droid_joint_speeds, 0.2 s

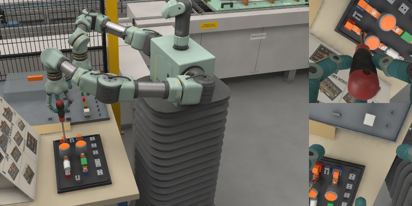R joints 105 56 -95 125 -115 111 58, 397 -256 1080, 0 0 -100, -91 42 0, 103, tips 0 -60 146, 52 30 147, -51 30 147. L joints 97 -6 -84 57 -129 122 166, 548 -90 1102, 0 0 -100, -81 59 0, 26, tips 0 25 146, 17 -9 147, -16 -8 146. Torso joints 424. Base. Camera 777 1275 2027, -37 -75 -56, -90 43 3

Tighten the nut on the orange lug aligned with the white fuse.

[0.00, 0.00, 0.00, 0.00, 0.00, 0.00, 0.00, 0.27, 0.000, 0.000, 0.000, 0.000, 0.000, 0.000, 0.000, 0.000, 0.000, 0.00, -0.02, -0.01, -0.05, 0.00, -0.01, -0.02, 0.93, 0.000, -0.013, -0.009, 0.001, 0.005, 0.000, 0.000, 0.000, 0.000, 0.000, 0.000, 0.000, 0.00]
